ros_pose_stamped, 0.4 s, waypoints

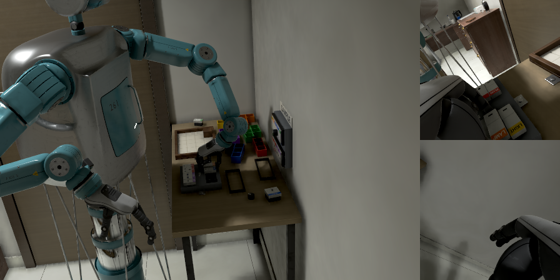R 276 -391 237, 0 0 -100, 100 0 0, 96, tips 15 -12 123, 21 106 124, 4 106 125. L 303 284 42, -8 27 -96, 95 30 0, 31, tips 16 -15 124, 15 -77 126, 6 -44 66. Base. Camera 683 -1116 841, -23 87 -43, 97 21 -8
right_pose: {position: {x: 0.2764, y: -0.3908, z: 0.2365}, orientation: {x: 0.707, y: 0.708, z: 0.000, w: 0.000}}
right_gripper: {position: 0.0960}
right_thumb: {thumb_x: 0.0150, thumb_y: -0.0120, thumb_z: 0.1231}
right_index: {index_x: 0.0212, index_y: 0.1056, index_z: 0.1243}
right_middle: {middle_x: 0.0040, middle_y: 0.1063, middle_z: 0.1253}
left_pose: {position: {x: 0.3032, y: 0.2843, z: 0.0419}, orientation: {x: -0.587, y: -0.797, z: -0.085, w: 0.115}}
left_gripper: {position: 0.0308}
left_thumb: {thumb_x: 0.0161, thumb_y: -0.0149, thumb_z: 0.1243}
left_index: {index_x: 0.0154, index_y: -0.0773, index_z: 0.1255}
left_middle: {middle_x: 0.0061, middle_y: -0.0440, middle_z: 0.0656}
base: {forward: 0.0000, left: 0.0000, turn_left: 0.000}

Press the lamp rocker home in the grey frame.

right_pose: {position: {x: 0.2764, y: -0.3907, z: 0.2368}, orientation: {x: 0.707, y: 0.707, z: 0.000, w: 0.000}}
left_pose: {position: {x: 0.3105, y: 0.2868, z: 0.0622}, orientation: {x: -0.589, y: -0.803, z: -0.064, w: 0.069}}
left_gripper: {position: 0.0306}
left_thumb: {thumb_x: 0.0152, thumb_y: -0.0152, thumb_z: 0.1243}
left_index: {index_x: 0.0154, index_y: -0.0774, index_z: 0.1255}
left_middle: {middle_x: 0.0061, middle_y: -0.0437, middle_z: 0.0731}
base: {forward: -0.0002, left: 0.0003, turn_left: 0.000}
